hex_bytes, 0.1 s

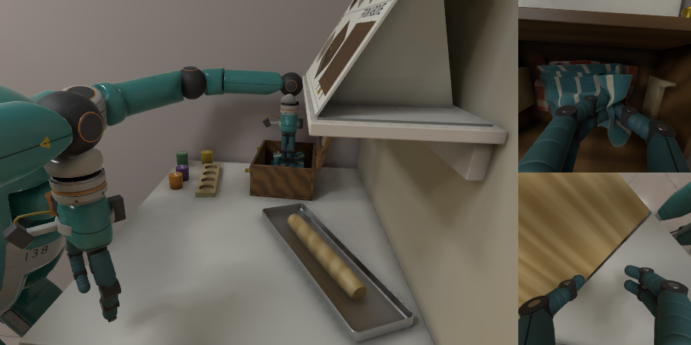R -209 335 389, 1 100 0, -64 0 77, 56, tips 0 -37 145, 12 36 147, -12 35 146. L 101 385 1089, 1 100 -4, 14 4 99, 1, tips 0 19 144, 12 0 145, -12 1 145. Base. Camera 1269, 1 37 93, 100 -2 0

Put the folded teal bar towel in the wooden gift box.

8008008008008008008D88008008008008008008008008007FA84C856800800800FFF800800800800800800800800800800800800
